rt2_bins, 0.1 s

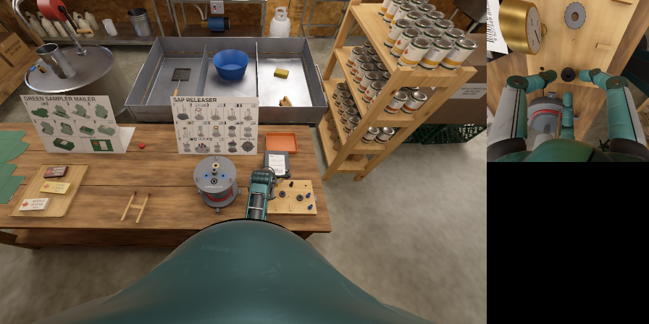R 470 -74 84, 0 0 -100, -94 34 0, 42, tips 0 -29 153, 25 15 152, -25 15 152. Base. Head 1 57. Camera 100 2 900, 54 1 -84, 3 -100 0

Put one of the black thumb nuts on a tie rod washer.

0 128 128 123 128 128 128 183 128 128 128 128 128 128 128 128 128 128 128 128 128 128
